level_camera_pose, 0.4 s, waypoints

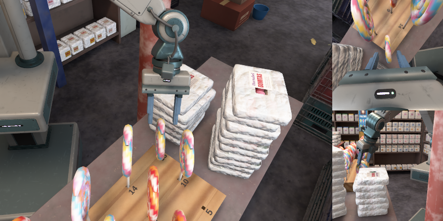R 44 512 428, 2 90 -43, -100 -1 -6, 52. Camera 696, 8 74 66, 99 -10 0
R511628357502590457400499494052

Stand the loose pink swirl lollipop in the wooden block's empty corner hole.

R511614364502590457400499494052
